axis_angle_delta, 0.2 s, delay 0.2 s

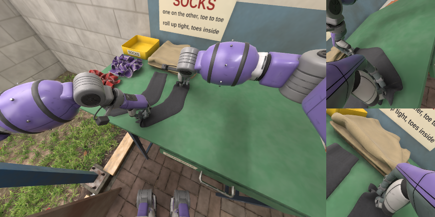R 613 -99 835, 0 0 -100, 96 -28 0, 1, tips 16 42 121, 21 58 123, 4 60 124, -12 59 122. L 413 91 835, 0 0 -100, -45 89 0, 1, tips 16 -42 121, 21 -57 124, 4 -60 124, -12 -59 122. Base. Head 0 55. Camera 177 0 1235, 57 0 -82, 0 -100 0

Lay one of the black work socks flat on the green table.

right position: -0.5 0.2 -0.1; rotation: 0.26 0.92 0.31 0.1; gripper: 0.0; thumb: 0.0 0.6 -0.2; index: 0.0 -0.6 -0.2; middle: 0.0 -0.5 -0.1; ring: 0.0 -0.3 0.0
left position: 0.3 -0.5 0.0; gripper: 0.0; thumb: 0.0 -0.7 -0.2; index: -0.1 0.6 -0.1; middle: 0.0 0.4 -0.1; ring: 0.0 0.4 0.0
base: 0.0 0.0 0.0
